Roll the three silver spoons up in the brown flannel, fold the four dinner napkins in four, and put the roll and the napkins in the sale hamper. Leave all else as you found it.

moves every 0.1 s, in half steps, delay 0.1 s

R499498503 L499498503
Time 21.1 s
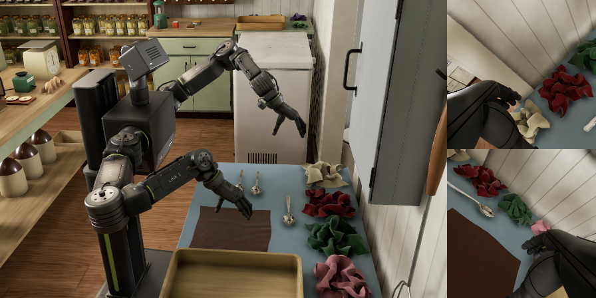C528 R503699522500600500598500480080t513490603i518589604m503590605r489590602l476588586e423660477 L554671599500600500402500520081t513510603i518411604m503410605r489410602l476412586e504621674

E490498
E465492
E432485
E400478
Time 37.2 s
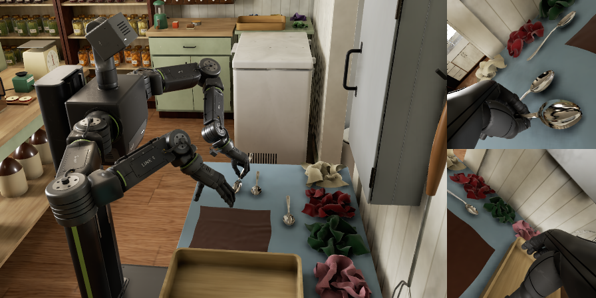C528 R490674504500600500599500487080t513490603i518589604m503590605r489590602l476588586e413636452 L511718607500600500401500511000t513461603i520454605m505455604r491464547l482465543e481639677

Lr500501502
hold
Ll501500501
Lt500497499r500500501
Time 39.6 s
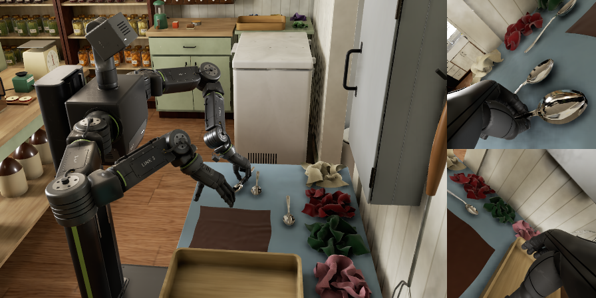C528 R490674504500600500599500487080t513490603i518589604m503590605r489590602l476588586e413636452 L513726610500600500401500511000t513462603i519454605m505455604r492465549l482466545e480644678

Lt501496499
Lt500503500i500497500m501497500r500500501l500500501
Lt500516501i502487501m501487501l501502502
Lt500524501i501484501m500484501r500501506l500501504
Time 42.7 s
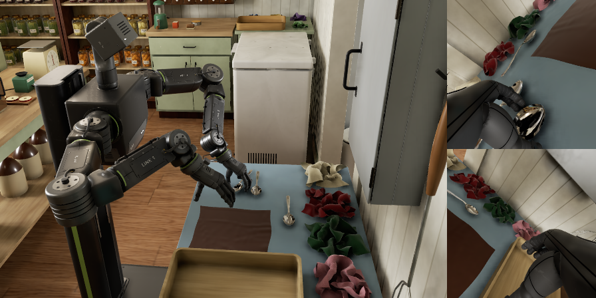C528 R490674504500600500599500487080t513490603i518589604m503590605r489590602l476588586e413635452 L509726598504600499408504539056t513494605i519426606m505426605r491466555l482467550e483644673

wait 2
Lt500498500m500503500
Lt500492500i500506500m500508500
Lt500489500i500509500m500512500
Lt500489500i500509500m500512500
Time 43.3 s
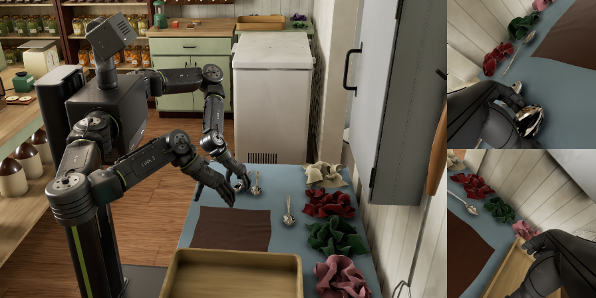C528 R490674504500600500599500487080t513490603i518589604m503590605r489590602l476588586e413635452 L509726598504600498408504540048t513491605i519429606m505431606r492466555l482467550e483644673

Lt500491500i500511500m500506500
Lt500497500i500506500m500505500
Lt500500499i500502499m500502499
Lt500494499i500504499m500505499r500500499l501500499
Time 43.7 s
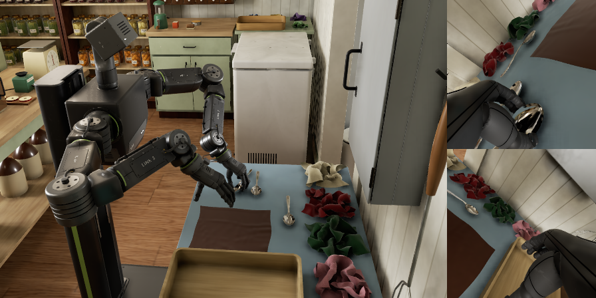C528 R490674504500600500599500487080t513490603i518589604m503590605r489590602l476588586e413635452 L509726598504600498408504540029t513482605i519440606m505440606r492466555l482467550e483644673

Lt501489497i500506498m500506498r500500497l501500498
Lt501489498i500506499
Lt500503501i500499501m500498501r500500501l500500501
Lt499502501i500498501m500499501
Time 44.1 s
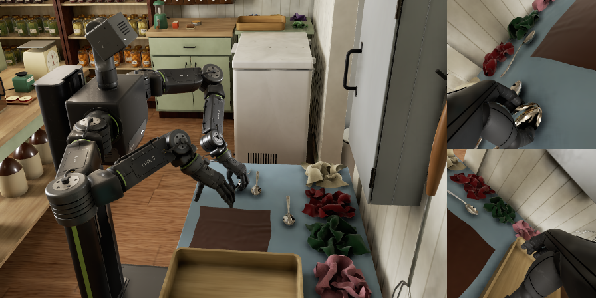C528 R490674504500600500599500487080t513490603i518589604m503590605r489590602l476588586e413635452 L509726598504600498408504540016t514474603i519445604m505446604r492466553l482467548e483644673

Lt500499500i500499500m500501500r500500499l500499499
Li500502499m500501499l500500498
Lt500498500i500502500m500502500
Li500501500r500499498l500500499
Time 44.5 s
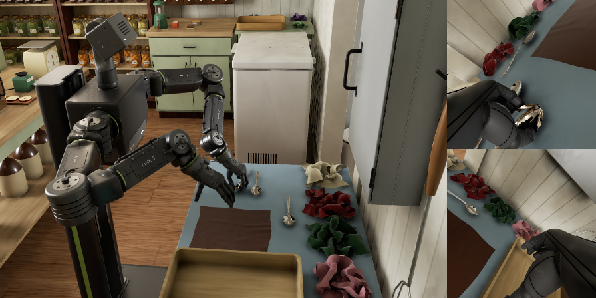C528 R490674504500600500599500487080t513490603i518589604m503590605r489590602l476588586e413635452 L509726598504600498408504540018t513475604i519444605m505445604r492466553l482467548e483644673

Lt499501500r500499499
Lt499501500i500499500
Lt500501500r500500501l500500501
L498498500t500501500
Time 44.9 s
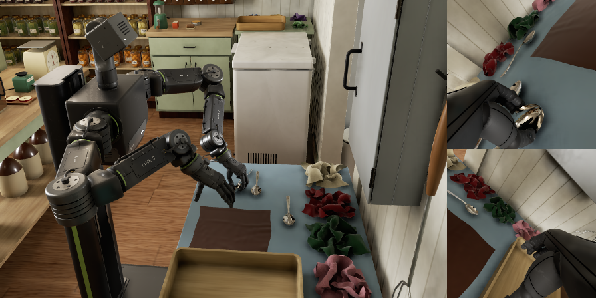C528 R490674504500600500599500487080t513490603i518589604m503590605r489590602l476588586e413635452 L509726598504600498408504540019t513477604i520444605m505445605r492465552l482467547e483644673

L498494498t500502500i500498500m500497500r500501502
L498488498
L497482496l501500501
L497478494
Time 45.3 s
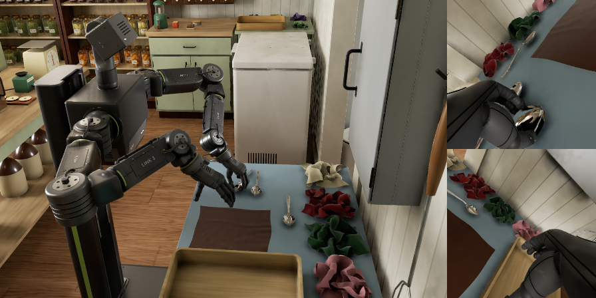C528 R490674504500600500599500487080t513490603i518589604m503590605r489590602l476588586e413635452 L509725598504600498408504540024t513479604i520442605m505443605r492466554l482467548e483643673

L497476492
L497474492t500499500
L497476494t500497500i500503500m500504500
L497480496t500501500i501500500m500499500r500500502l500500501e503486496
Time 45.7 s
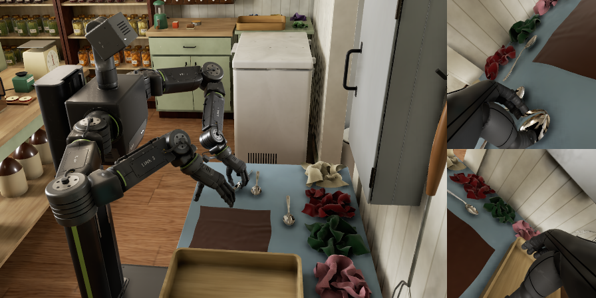C528 R490674504500600500599500487080t513490603i518589604m503590605r489590602l476588586e413635452 L508721597504600498408504539024t513478604i520442605m505442605r492466554l482467549e484642673

Li500499500m500499500e503488496
hold
L498496500
hold
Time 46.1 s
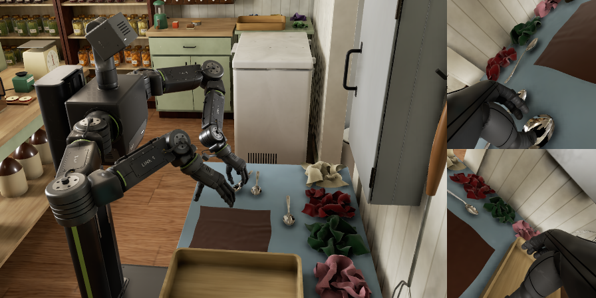C528 R490674503500600500599500487080t513490603i518589604m503590605r489590602l476588586e413636452 L508720596504600499408504540025t512479604i520442605m506442605r492466556l482467550e484640673

Lt500502500i500498500m500498500
L498500502t500504500i500497500m500496500
Lt500502500i500498500m500498500
L496502503500502500500t500506500i500494500m500494500
L496504503t500502500i500498500m500498500
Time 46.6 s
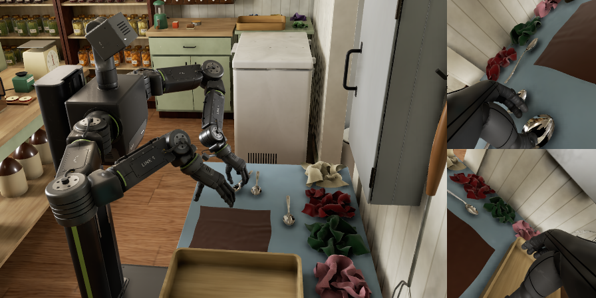C528 R490674504500600500599500487080t513490603i518589604m503590605r489590602l476588586e413636452 L508720596504600498408504540031t512482604i520439605m506439605r492466556l482467550e484640673

L494506503500504502500t500506500i500494500m500494500
L495508505t500501500i500499500m500499500
L497508504t500506500i500494500m500494500
L496508503500502500500t500507500i500493500m500493500
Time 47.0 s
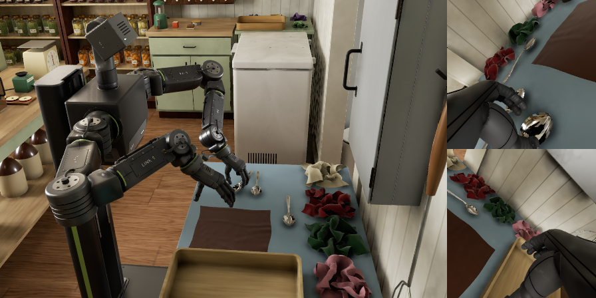C528 R490674504500600500599500487080t513490603i518589604m503590605r489590602l476588586e413636452 L508721596503600499409504541040t512487604i520434605m506434605r492466556l482467550e484640673

L496512503500502500500
L496516501
L496518501500502500500
L498520500
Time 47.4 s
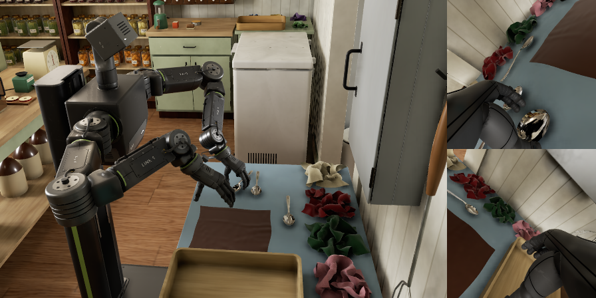C528 R490674504500600500599500487080t513490603i518589604m503590605r489590602l476588586e413636452 L507723597503600499409503542053t512493604i520428605m506428605r492466556l482467550e484641673

L498516502
hold
hold
hold
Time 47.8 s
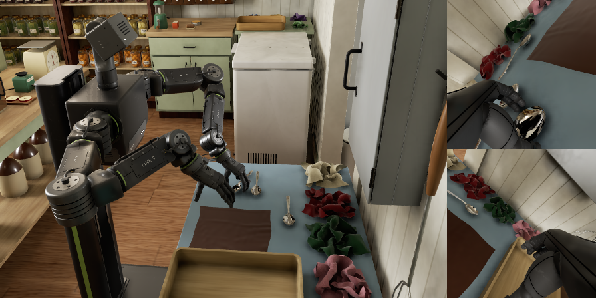C528 R490674504500600500599500487080t513490603i518589604m503590605r489590602l476588586e413636452 L507725597503600499410503542053t512493604i520428605m506428605r492466556l482467550e484643673

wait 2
L498502500
L498504500
L498506500
L498506500
L498506502
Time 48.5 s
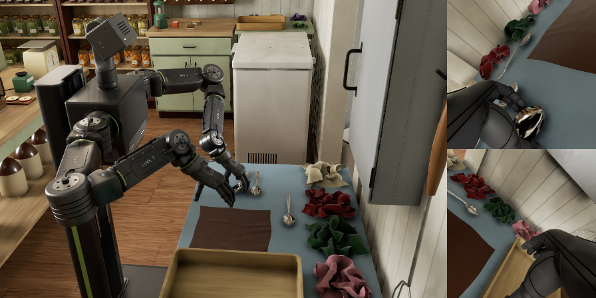C528 R490674504500600500599500487080t513490603i518589604m503590605r489590602l476588586e413636452 L507726597503600499410503542053t512493604i520428605m506428605r492466556l482467550e484644673

L498506502
L498508502
L498500500
Lt501501501
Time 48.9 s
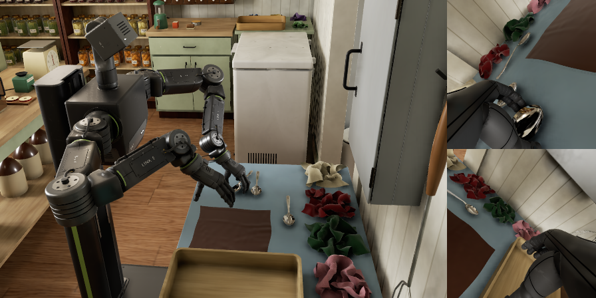C528 R490674503500600500599500487080t513490603i518589604m503590605r489590602l476588586e413636452 L507726597503600499410503542053t512493604i520428605m506428605r492466556l482467550e484644672

L500498502
hold
hold
hold
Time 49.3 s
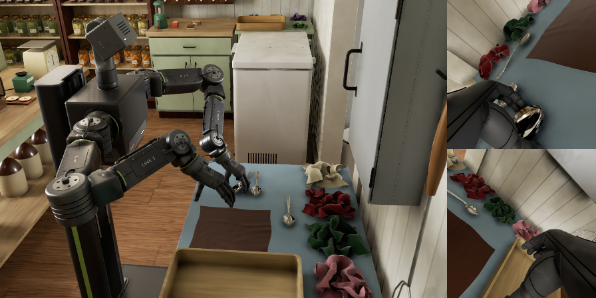C528 R490674504500600500599500487080t513490603i518589604m503590605r489590602l476588586e413636452 L507726597503600499410503542053t513493605i520428605m506428605r492466556l482467550e484644673

Lt501502500i500501500m500501500
L498500500500500502500t501500500i500502500
L498500500501500504500t500495499i500504500m500503499r500500498l500500499
L498502500503500506500t500491499i500506500m500505499r500500497l500500498
L500500500503500506500t500489499i500506500m500506499
Lt500501500i500499500m500500501r500500501l500500501
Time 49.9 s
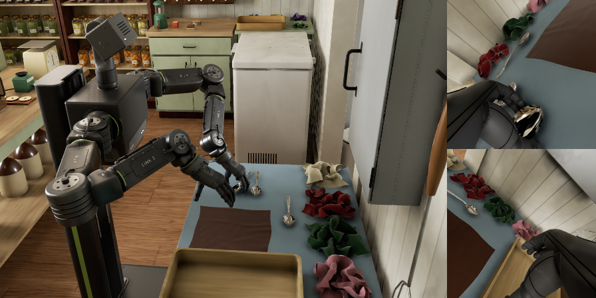C528 R490674504500600500599500487080t513490603i518589604m503590605r489590602l476588586e413636452 L507726597501600499409502542046t513490604i520431605m506430605r492466554l482467549e484644672

Lt500505501
L498500502500500502500
Lt500503500
Lm500498500
